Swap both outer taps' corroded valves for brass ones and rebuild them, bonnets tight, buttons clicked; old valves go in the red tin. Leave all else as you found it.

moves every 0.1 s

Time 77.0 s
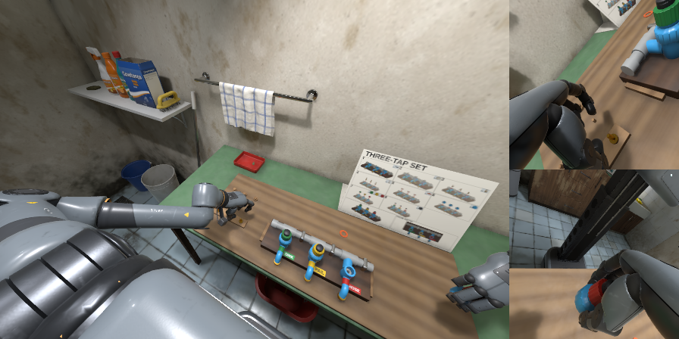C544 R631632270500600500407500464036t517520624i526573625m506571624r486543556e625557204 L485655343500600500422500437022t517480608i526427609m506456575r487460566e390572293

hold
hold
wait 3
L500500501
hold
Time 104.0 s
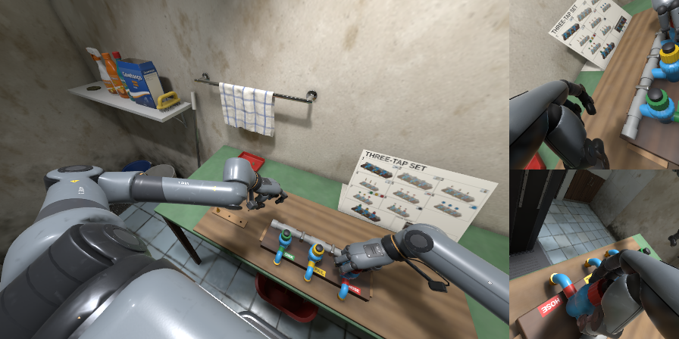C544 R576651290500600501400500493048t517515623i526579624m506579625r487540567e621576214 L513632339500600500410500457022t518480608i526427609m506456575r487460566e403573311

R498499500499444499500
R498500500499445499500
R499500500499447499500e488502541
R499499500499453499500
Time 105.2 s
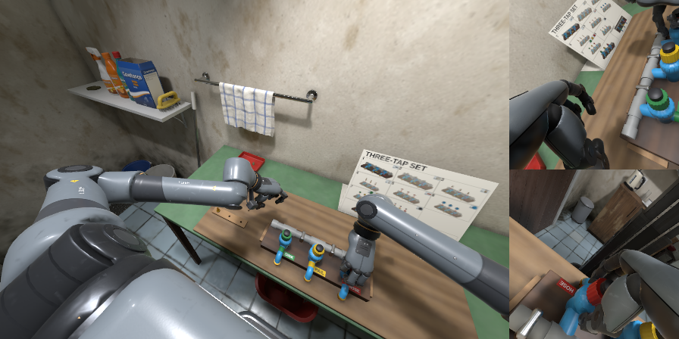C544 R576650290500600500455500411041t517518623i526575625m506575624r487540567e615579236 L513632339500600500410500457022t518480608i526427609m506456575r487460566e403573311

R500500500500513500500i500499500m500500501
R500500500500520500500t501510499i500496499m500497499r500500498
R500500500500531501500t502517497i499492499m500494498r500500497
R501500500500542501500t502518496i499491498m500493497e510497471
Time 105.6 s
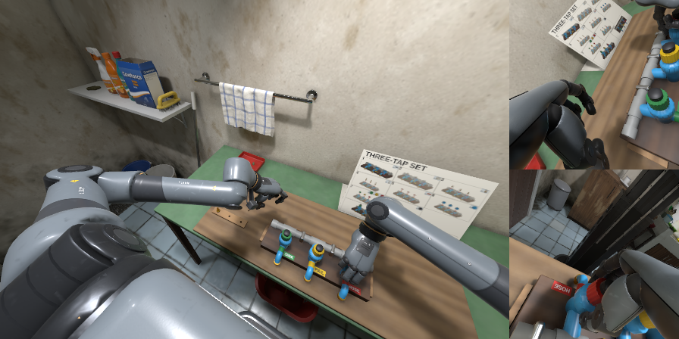C544 R576650290500600500430500429037t516520623i526574624m506573624r487540565e617579231 L513632339500600500410500457022t518480608i526427609m506456575r487460566e403573311

R501500499500549501500t503520496i499489498m500492498r500500497
R500500499501553501500i499488498r500500497
R500499499501555501500r500500497
R501499499500556501500r500500497e507484452
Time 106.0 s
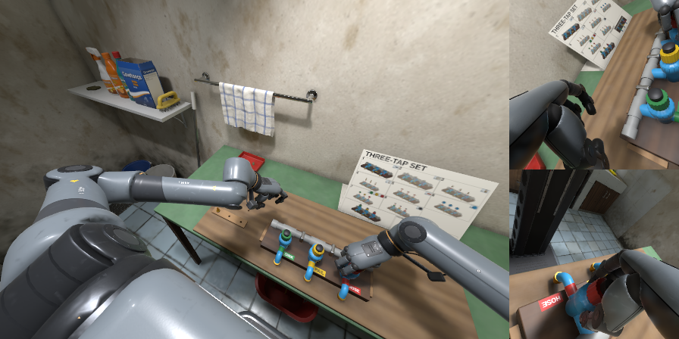C544 R576650290500600500400500498036t516520623i526574625m506572624r487541562e621577213 L513632339500600500410500457022t518480608i526427609m506456575r487460566e403573311

R501500499500553501500
R500500499501550500500t503516497i499490499m500495499r500501497
R500500499501547500500t503514497i499491498e494502463
R499500499501544501500t502513498m500496499r500501498
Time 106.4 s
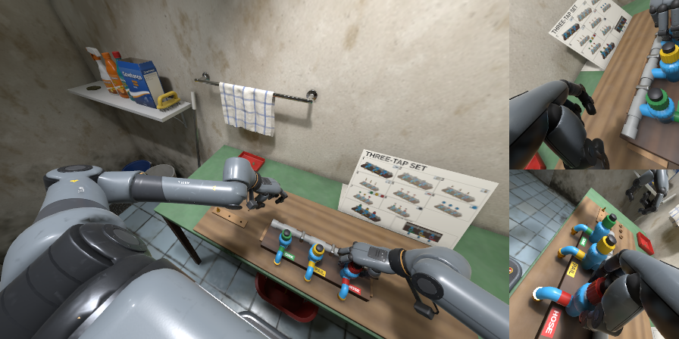C544 R577650290501600499427501568036t516520623i526574625m506572624r487541558e621573196 L513632339500600500410500457022t518480608i526427609m506456575r487460566e403573311

R498500499501544501500t502512498i499492499r500501498e483528466
R498501499501546501500i499492499
R498501499501548500500t503513498r500501499
R498501499501551500500
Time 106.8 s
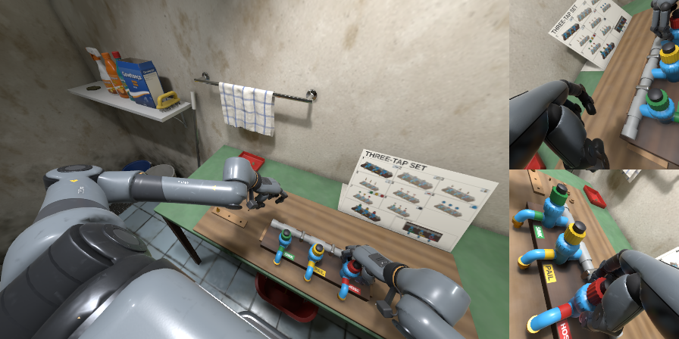C544 R576650290500600499486501599037t516520623i526574625m506572624r486542556e611588184 L513631339500600500410500457022t518480608i526427609m506456575r487460566e403573311

R498501500500555500500
R499501500500556500500t503512498m500497499
R499501500500556499500t503511498i499493499
R499502501500556499500e448545533
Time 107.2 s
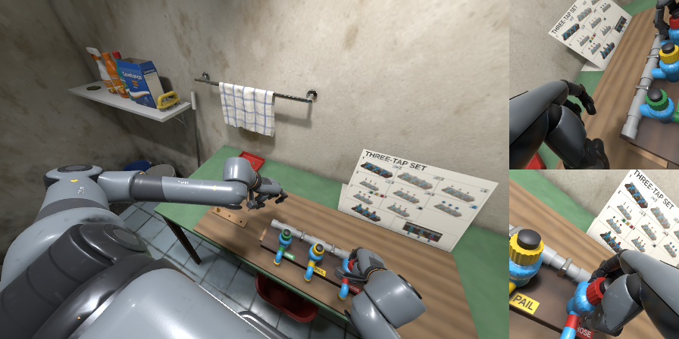C544 R576650290499600500563501578037t516520624i526574625m506572624r486543556e589613186 L513631339500600500410500457022t518480608i526427609m506456575r487460566e403573311

R499502501499555499500t503512498
R499501501499546500500t503515497i499492498m500497499
R499501501499534500500t503516497m500496499
R499501501499519499500t503517497e485506518
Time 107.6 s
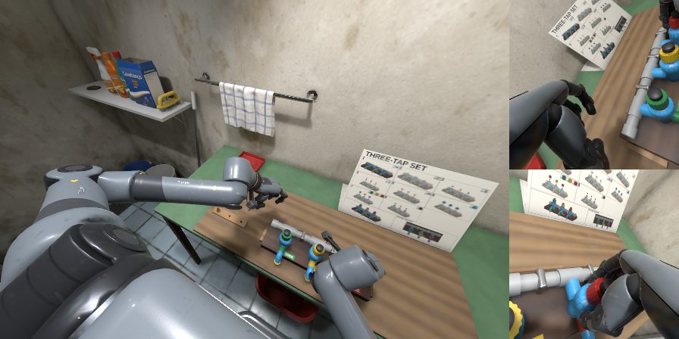C544 R576650290499600501598501521037t516519623i526574624m506572624r486543556e571624199 L513632339500600500410500457022t518480608i526427609m506456575r487460566e404573311

Rt504518496i499491498m500495499
Rt504519496i499490498m500494499
hold
hold
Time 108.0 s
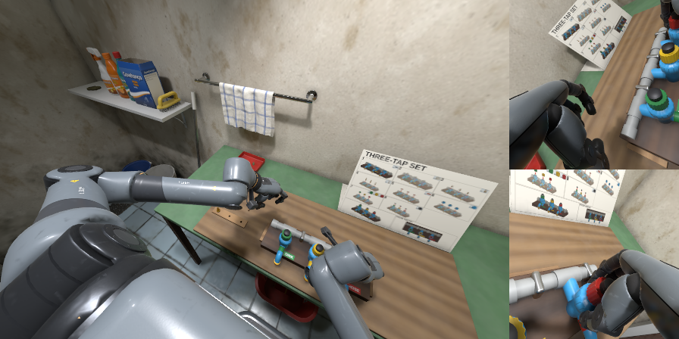C544 R576650290500600500599500515036t516520623i526574624m506571624r486543556e571625201 L513632339500600500410500457022t518480608i526427609m506456575r487460566e403573311

R500501501500499500500t503513498i499493499m500496499
R500501501500497500500t501504500i500498500m500499500
R500501501500493500500t500499500i500501500m500501500
R500501501499486500500t500499500i500501500m500502500
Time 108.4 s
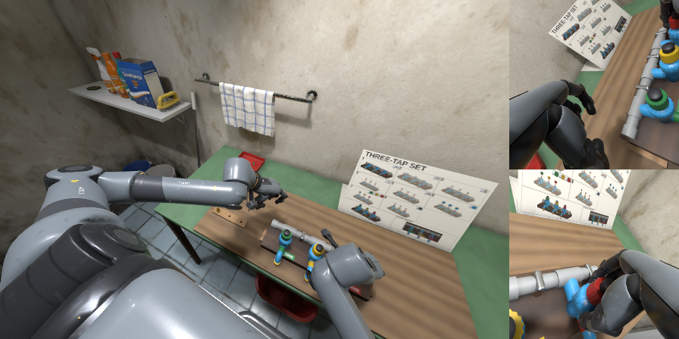C544 R576650290500600500597500523039t516518624i526575625m506572624r486543556e572624200 L513632339500600500410500457022t518480608i526427609m506456575r487460566e403573311

R500501501499474500500t500499500i500502500m500502500
R500501500500463499500t500498500i500502500m500502500e535481471
R500500499500453499500t500496500i500504500m500504500
R501499499500447500500i500502500m500503500
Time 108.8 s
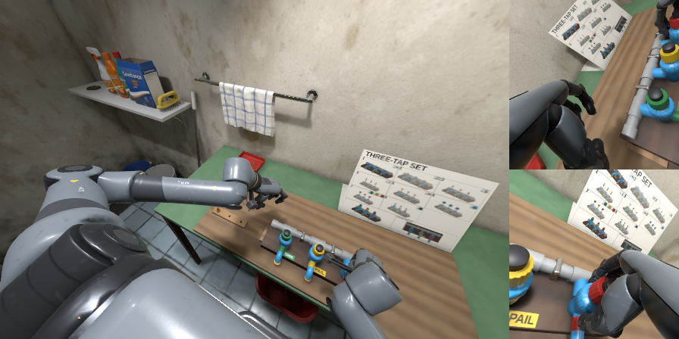C544 R576651290501600499568500573045t516515624i526578625m506576624r486543556e585616189 L513632339500600500410500457022t518480608i526427609m506456575r487460566e403573311

R501498500501444500500t500498500m500503500r500499502e551452472
R500498500501444500500m500502500r500499505
R500498501500444500500r500497506
R500499502500445501500i500501500r500498506
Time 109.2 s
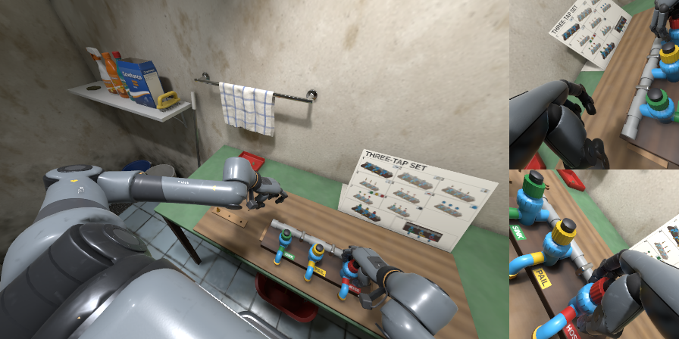C544 R576651290501600499491501600048t516514623i526578625m506579624r487540562e606594182 L513631339500600500410500457022t518480608i526427609m506456575r487460566e403573311

R501498502500449501500r500499505
R502498501501454500500r500500504
R503498501501456500500
R502499501500456500500
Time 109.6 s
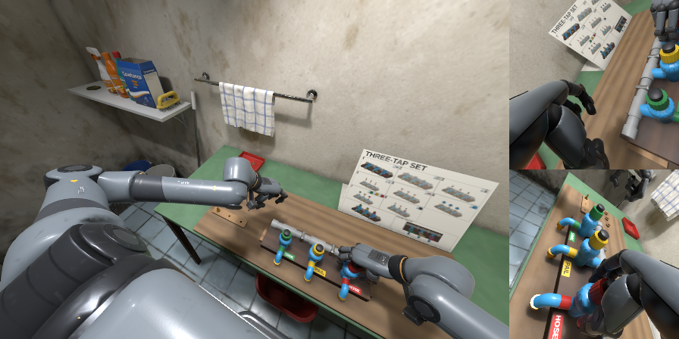C544 R576651290501600500430501571048t516514623i526579625m506579624r487540566e620573193 L513632339500600500410500457022t518480608i526427609m506456575r487460566e403573311

R500499502500455500500
R498499501499450500500
R498498501499445500500
R498498501499443500500
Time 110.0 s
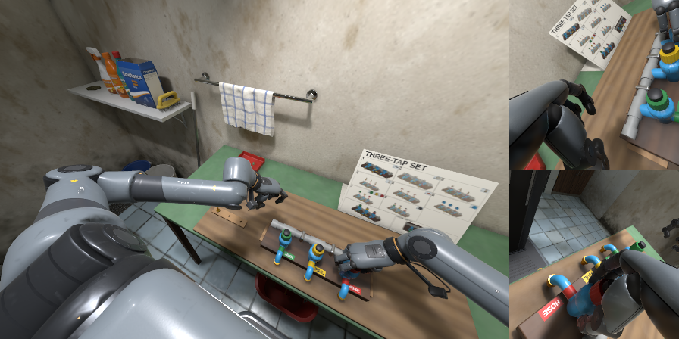C544 R576650290500600501400500504048t516514623i526579625m506579624r487540566e622574209 L513632339500600500410500457022t518480608i526427609m506456575r487460566e403573311

R498499501499443500500
R498500501499444500500
R498500500500444499500
R499500500500447499500
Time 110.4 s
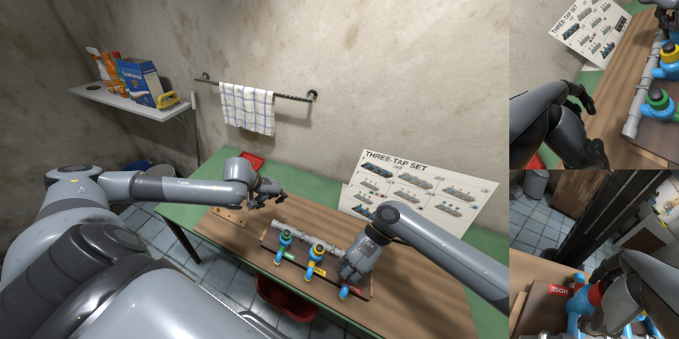C544 R576650290499600501429500429048t516514623i526579625m506579624r487540566e618579228 L513632339500600500410500457022t518480608i526427609m506456575r487460566e403573311

R499499500499453499500e489498533
R499499500499471499500
R500500500
R501500499500498499500
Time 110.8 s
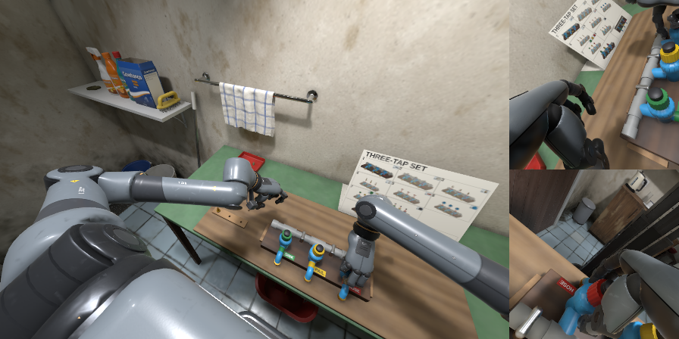C544 R576651290499600500457500410048t516514623i526579625m506579624r487540566e615579237 L513632339500600500410500457022t518480608i526427609m506456575r487460566e404573311

hold
R500500500
Rt500503500i500497500m500497500
R499500500500501500500t500505500i500495500m500495500
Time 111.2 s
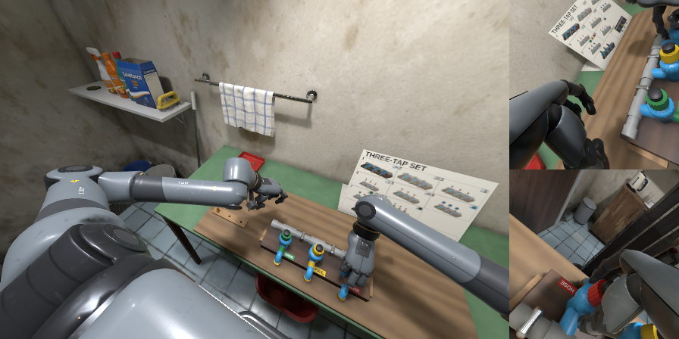C544 R576651290500600500457500409046t516515624i526578625m506577624r487540566e615579237 L513632339500600500410500457022t518480608i526427609m506456575r487460566e403573311

R500500500500502500500m500495500
R500500500500504500500t500505500i500495500m500496500
R500500500500507500500t501502500i500499500m500499500
R501500500500513500500t501510498i500495499m500497499r500501498
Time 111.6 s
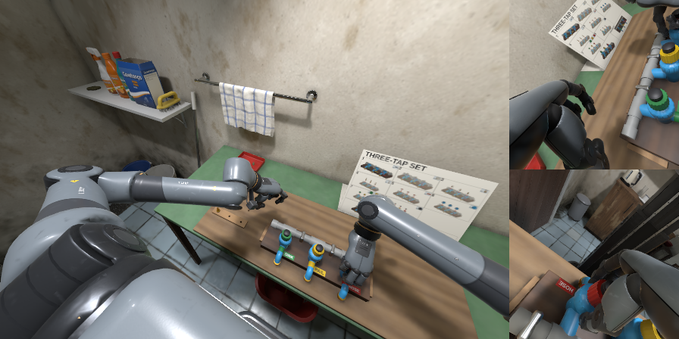C544 R576651290500600500450500414039t516518624i526575625m506573624r487540566e615579236 L513632339500600500410500457022t518480608i526427609m506456575r487460566e403573311

R501500500500520500500t502517497i499492499m500494498r500500497
R500499500500531501500t502515497
R500499500500542501500t502512498m500495499r500500497
R501499499500549501500m500496499r500500497e511495462
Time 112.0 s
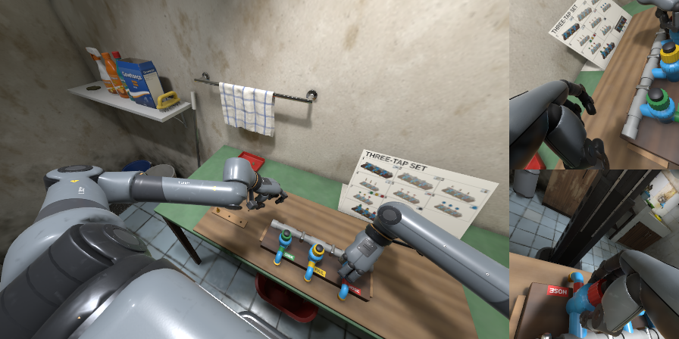C544 R576651290500600500413500450036t516520623i526574625m506572624r487540562e618579227 L513632339500600500410500457022t518480608i526427609m506456575r487460566e403573311

R501499499500553501500
R501499499500555501500t502513498r500500497
R501499499501555501500t503517497i499489498m500492498
R501499499501553500500t503516497r500501497
